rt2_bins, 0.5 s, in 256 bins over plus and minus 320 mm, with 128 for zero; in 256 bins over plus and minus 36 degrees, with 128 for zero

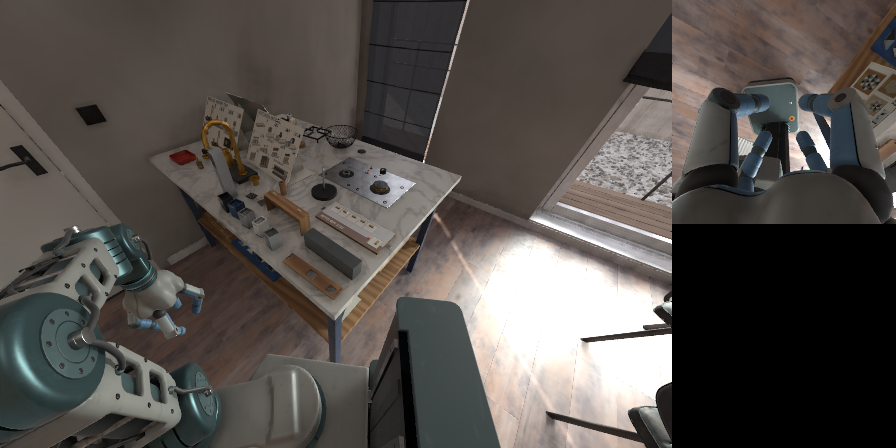R 379 -142 991, 0 0 -100, -78 -63 0, 59, tips 0 -39 157, 39 0 157, 0 39 157, -39 0 157. Base. Head -83 43. Camera -50 81 1565, 9 -73 -68, -99 -12 0

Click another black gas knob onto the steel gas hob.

0 128 128 128 128 128 128 161 128 128 128 128 128 128 128 128 128 128 128 128 156 124 70 128 128
